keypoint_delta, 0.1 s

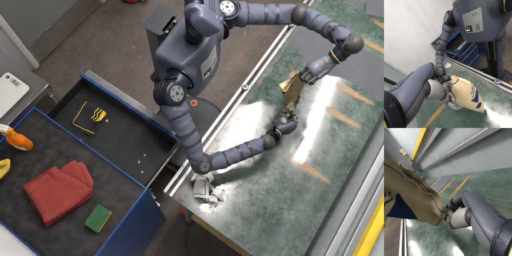R 435 1471 687, 11 36 93, 99 1 -12, 0, tips 16 44 122, 21 56 126, 4 55 124, -13 52 122, -28 54 109. L 449 1225 740, -23 97 3, 84 18 51, 0, tips 15 -47 121, 21 -58 126, 4 -56 124, -12 -51 122, -27 -53 109. Base. Camera 1581, -1 92 38, 100 2 0

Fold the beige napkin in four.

R484487487506524490505524488t501514494i499488496m500497499l500500500 L504515516495499485497497483t502489495i499513495m500504498r500500500l500500500 B500500500
